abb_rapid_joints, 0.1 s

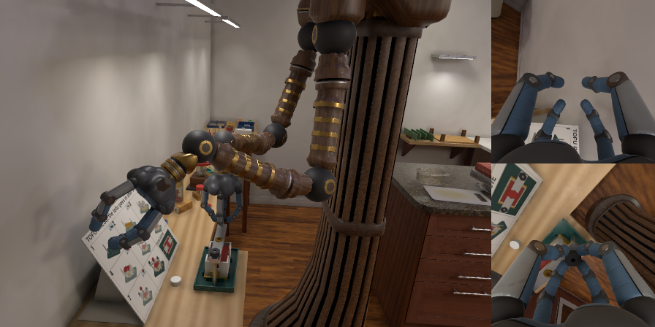R joints -32 19 -30 88 10 -104 -116, 408 241 1055, 0 0 -100, -100 1 0, 28, tips 0 -23 178, 23 0 178, 0 24 177, -24 0 178. L joints -81 -13 116 113 0 -63 -150, 608 719 1258, 61 56 -55, 21 56 80, 54, tips 0 37 178, 37 0 179, 0 -37 179, -37 0 178. Torso joints 712. Base. Camera 293 1374 1659, 3 -94 -33, -100 -5 4
T_ROB_R: MoveAbsJ [-32.5,18.7,-30.4,88.2,9.6,-103.9,-115.6], vmax, fine, tool0;
T_ROB_R: g_MoveTo 28.0;
T_ROB_R: Set_thumb [0.0,-23.2,177.7];
T_ROB_R: Set_index [23.2,-0.4,177.8];
T_ROB_R: Set_middle [-0.2,24.3,177.5];
T_ROB_R: Set_ring [-24.3,-0.4,177.5];
T_ROB_L: MoveAbsJ [-81.5,-13.2,115.8,112.9,0.3,-62.9,-150.1], vmax, fine, tool0;
T_ROB_L: g_MoveTo 53.7;
T_ROB_L: Set_thumb [0.0,36.6,178.5];
T_ROB_L: Set_index [36.8,-0.3,178.6];
T_ROB_L: Set_middle [0.2,-36.7,178.6];
T_ROB_L: Set_ring [-36.7,-0.2,178.4];
Set_torso [712.4];
Set_base [0.0,0.0,0.0];

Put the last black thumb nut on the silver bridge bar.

T_ROB_R: MoveAbsJ [-32.5,18.7,-30.4,87.9,9.6,-103.7,-115.6], vmax, fine, tool0;
T_ROB_R: g_MoveTo 12.9;
T_ROB_R: Set_thumb [1.0,-17.2,174.6];
T_ROB_R: Set_index [13.5,-0.2,173.2];
T_ROB_R: Set_middle [0.2,14.4,172.6];
T_ROB_R: Set_ring [-15.3,-0.2,173.6];
T_ROB_L: g_MoveTo 53.8;
T_ROB_L: Set_thumb [0.0,35.9,178.6];
T_ROB_L: Set_index [36.1,-0.8,178.9];
T_ROB_L: Set_middle [-0.2,-36.5,178.7];
T_ROB_L: Set_ring [-36.0,0.4,178.2];
Set_base [0.0,-0.1,0.0];
